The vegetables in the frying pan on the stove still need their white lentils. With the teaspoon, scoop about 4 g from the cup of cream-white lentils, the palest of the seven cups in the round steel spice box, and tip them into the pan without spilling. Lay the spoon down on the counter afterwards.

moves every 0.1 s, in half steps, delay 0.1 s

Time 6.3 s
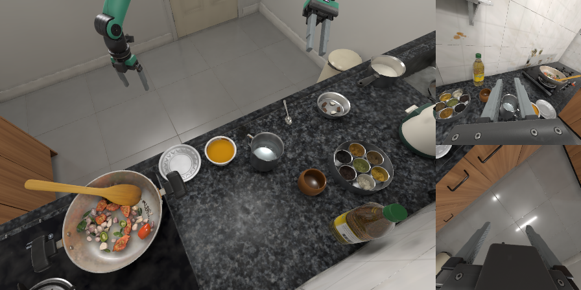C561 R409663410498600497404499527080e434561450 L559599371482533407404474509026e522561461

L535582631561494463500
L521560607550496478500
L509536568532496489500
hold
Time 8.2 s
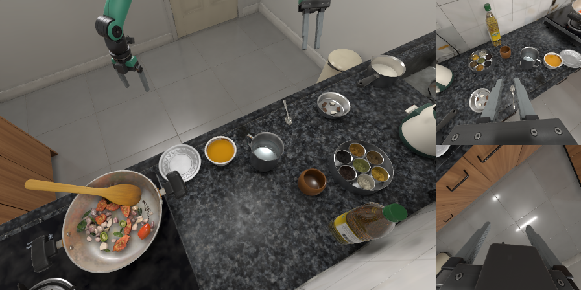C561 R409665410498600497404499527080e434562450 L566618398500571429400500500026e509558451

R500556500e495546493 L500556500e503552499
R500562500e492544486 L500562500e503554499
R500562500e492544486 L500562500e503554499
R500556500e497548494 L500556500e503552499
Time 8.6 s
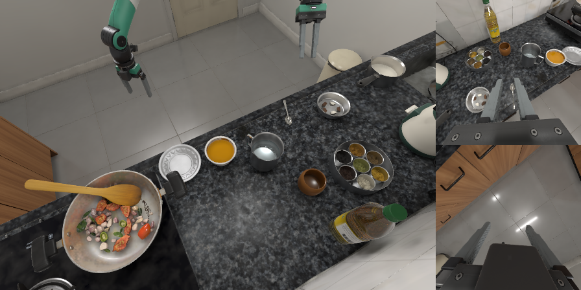C561 R409674410498600497404499527080e433570449 L566627398500571429400500500026e509567451

R500552500e498550499 L500552500e500552500
R500552500e500550500 L500550500e500552500
R500550500e501552503 L500548500e500552500
R498550499e500552500 L500550500e500552500
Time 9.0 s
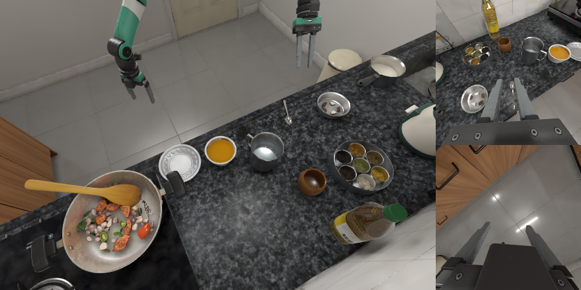C561 R409684410498600497404499527080e433578448 L566636398500571429400500500026e510576451

R500550500e502554504 L500550500e500552500
R500552500e500552500 L500554500e501552498
R500550500e501554503 L500550500e500552500
R500552500e498550499 L500552500e501552498
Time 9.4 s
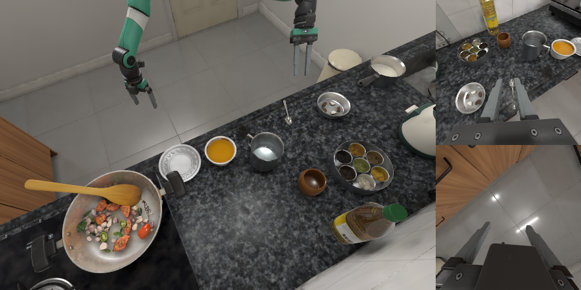C561 R409693410498600497404499527080e433588448 L566645398500571429400500500026e510585451

R500550500e502552501 L500550500e500552500
R500552500e498550499 L499552502e500552500
R500552500e499550497 L500552500e500552500
R500550500e500552500 L500550500e500552500
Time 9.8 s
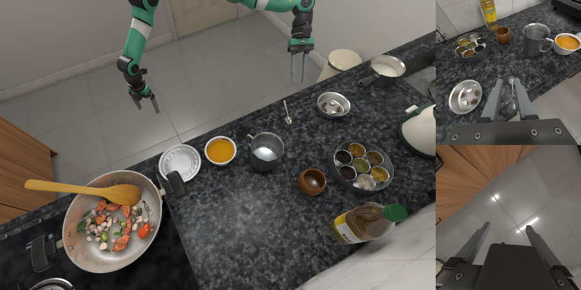C561 R409702410498600497404499527080e433597448 L566654398500571429400500500026e510594451

R500550500e501552503 L500550500e500552500
R500552500e500552500 L500550500e500552500
R500554500e499550497 L500554500e500552500
R500552500e498552499 L500552500e502552501
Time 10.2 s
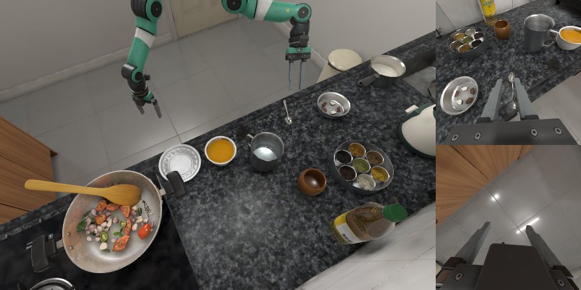C561 R409711410498600497404499527080e433606448 L566663398500571429400500500026e509603451

R500550500e502552504 L500550500e500552500
R502550501e502554504 L500548500e500552500
R500550500e502554504 L500550500e500552500
R500544500e507556508 L500546500e500552500
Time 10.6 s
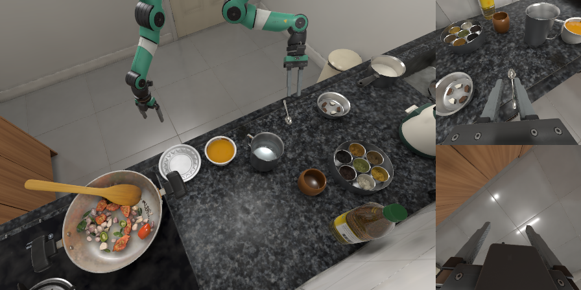C561 R409720410498600497404499527080e433615448 L566672398500571429400500500026e509612451

R500536500e510556515 L500538500e498548499
R500526500e509542512 L500526500e498536499
Re503524506
hold
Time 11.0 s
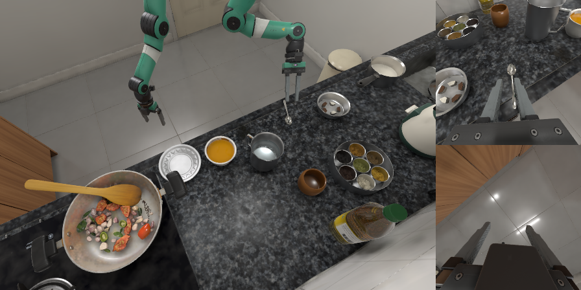C561 R409727410498600497404499527080e434624450 L566679398500571429400500500026e509620451

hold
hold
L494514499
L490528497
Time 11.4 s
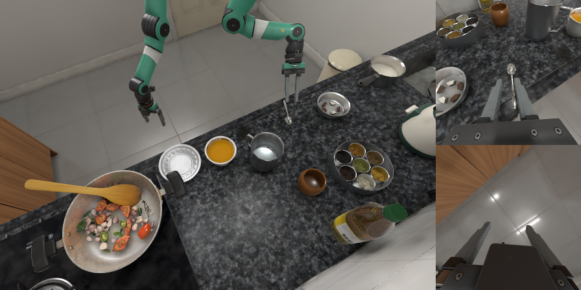C561 R409727410498600497404499527080e434625450 L566680398500571429400500500026e509621451

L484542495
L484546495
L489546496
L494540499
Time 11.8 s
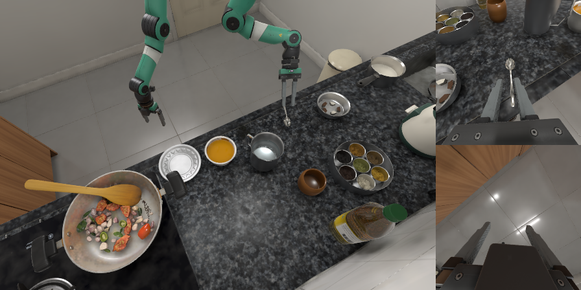C561 R409727410498600497404499527080e434625450 L564686397500571429400500500026e509621453

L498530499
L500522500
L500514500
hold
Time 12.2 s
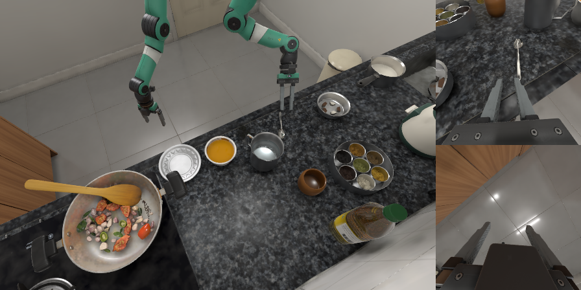C561 R409727410498600497404499527080e434625450 L563692397500571429400500500026e511621453

hold
hold
L500484500
L498470496
L486464476502504501500
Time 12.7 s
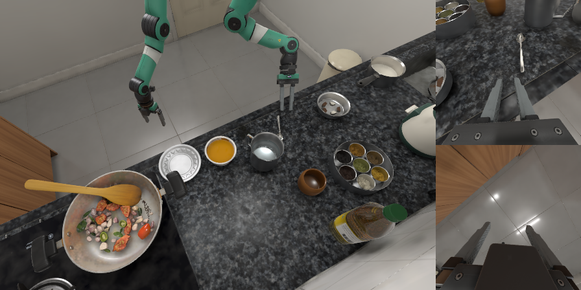C561 R409727410498600497404499527080e434625450 L564692397500571429400500500026e511622453

L474470453502506501500
L466480432500510500500
L461486420497510501500
L459494416497510501500
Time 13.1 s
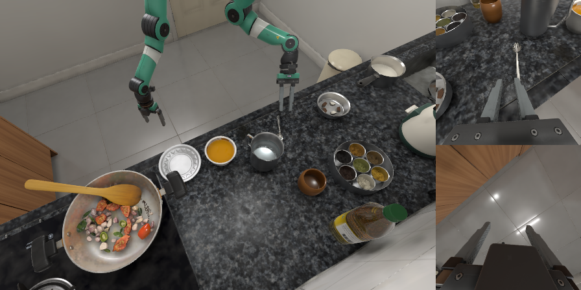C561 R409727410498600497404499527080e434625450 L560687391498572431400500503026e515621466

L458502420497508501500
L469516442497506501500
L483530469
L493534492
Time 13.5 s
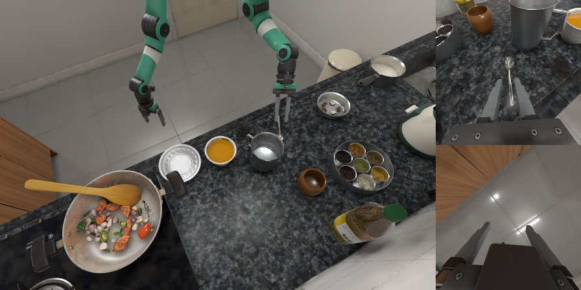C561 R409727410498600497404499527080e434625450 L554687377494571430400500508026e532624473

L498530499
L500518500
L500510500
hold
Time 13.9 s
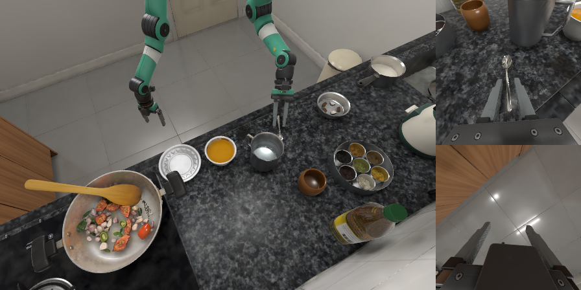C561 R409727410498600497404499527080e434625450 L553692376493571430400499509026e534625471

hold
L500502500
hold
hold
L500500500500500500474
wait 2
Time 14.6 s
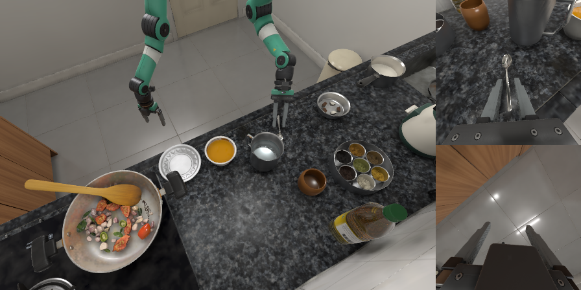C561 R409727410498600497404499527080e434625450 L553692376493571430400500509026e534625471

hold
hold
hold
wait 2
L500468500
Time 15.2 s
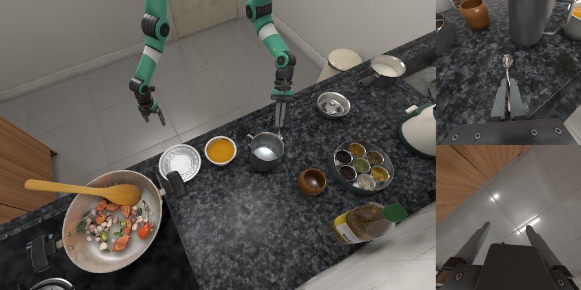C561 R409727410498600497404499527080e434625450 L553692376493571430400499509005e534625471

L504434498
L520400493502496501500
L540390486505492503500
L577408475512482507500
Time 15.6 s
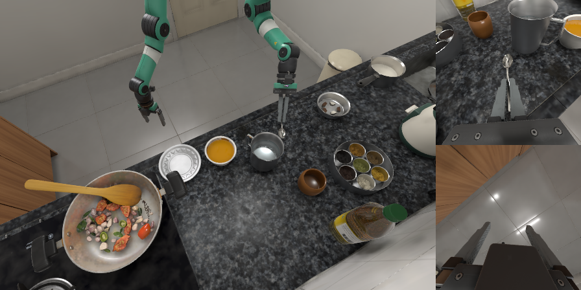C561 R409727410498600497404499527080e434625450 L554681376494571430400499508005e532624472

L608436466517476510500
L631466458521470512500
L642482455522468510500
L643492453522468510500
